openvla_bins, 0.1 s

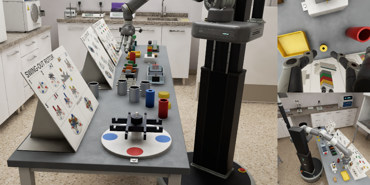R -75 -306 2174, -2 94 33, -30 31 -90, 42, tips 0 -33 176, 30 125 156, 0 31 178, -30 124 157. Base. Camera 519, 2 -94 -34

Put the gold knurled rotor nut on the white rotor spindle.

128 136 131 128 128 128 70 128 128 128 128 128 128 128 128 128 128 128 128 128 128 128
